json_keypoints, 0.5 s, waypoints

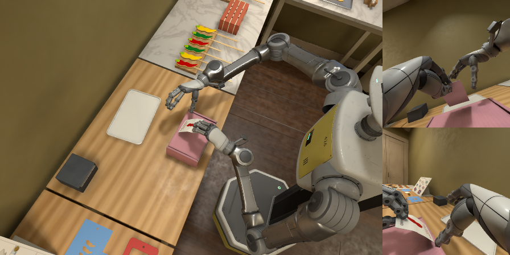R 644 -51 169, 3 71 -71, 73 47 50, 104, tips 9 -10 133, 25 112 135, 7 112 136, -11 113 131. L 545 -2 167, 82 -27 -50, -53 -7 -84, 0, tips 18 -44 134, 25 -57 135, 7 -60 135, -12 -57 131. Base. Camera 469 557 1145, 9 -48 -87, -92 -37 11
{"right": {"points": [640.7, -136.0, 253.8, 598.9, -80.4, 138.1, 688.6, -21.9, 199.9], "thumb": [8.7, -10.3, 132.7], "index": [24.8, 112.2, 134.9], "middle": [6.7, 112.2, 135.7], "ring": [-11.3, 113.2, 131.1]}, "left": {"points": [446.2, 30.1, 226.3, 539.7, -3.2, 158.1, 550.3, -1.8, 175.0], "thumb": [17.5, -44.1, 133.8], "index": [24.9, -57.3, 134.8], "middle": [6.6, -60.0, 135.2], "ring": [-11.6, -56.7, 130.6]}, "base": [0.0, 0.0, 0.000]}

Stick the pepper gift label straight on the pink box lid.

{"right": {"points": [630.3, -133.2, 253.5, 589.3, -76.8, 137.9, 680.2, -19.9, 199.7], "thumb": [8.7, -11.5, 133.0], "index": [25.3, 112.5, 134.5], "middle": [6.6, 111.7, 135.6], "ring": [-11.3, 113.4, 130.9]}, "left": {"points": [439.4, 28.9, 202.4, 537.2, -2.5, 139.6, 546.9, -0.7, 157.0], "thumb": [17.4, -46.9, 133.0], "index": [24.5, -55.4, 134.1], "middle": [6.6, -59.3, 134.9]}, "base": [0.1, 0.0, 0.000]}
